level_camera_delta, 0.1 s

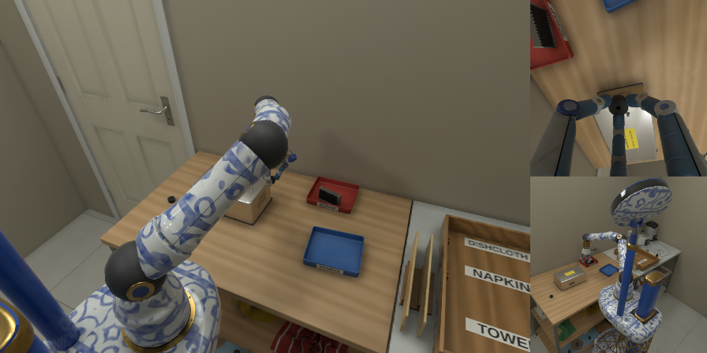R -15 648 851, 1 100 1, -94 1 -34, 23, tips 0 -20 146, 17 10 146, -17 10 146. Base. Camera 828, -3 60 80, 100 5 0

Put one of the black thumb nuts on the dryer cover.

R476500509500481500485t500509496i489493494m512493494 B500500500
